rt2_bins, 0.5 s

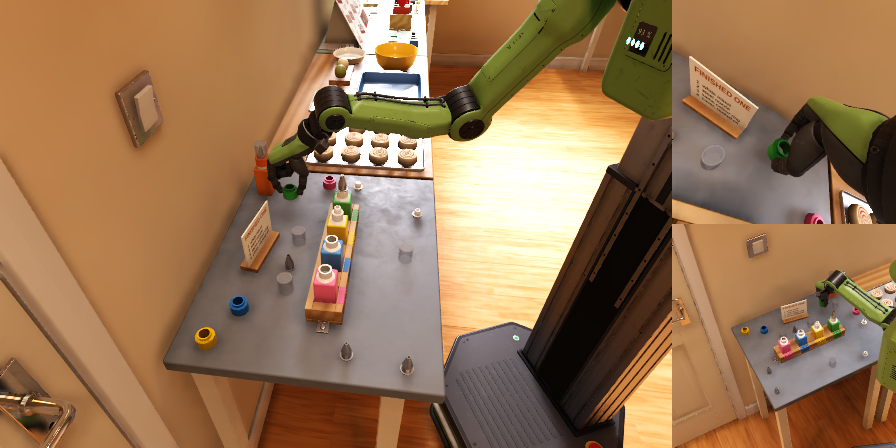R 599 -327 85, -1 -1 -100, 88 -47 -1, 18, tips 15 23 124, 16 66 125, 6 44 63, -10 43 56. Base. Camera 698 462 657, -19 -73 -65, -96 27 -2

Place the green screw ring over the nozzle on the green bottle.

0 70 164 190 129 127 133 249 128 128 128 128 128 128 128 128 128 128 128 128 128 128 128
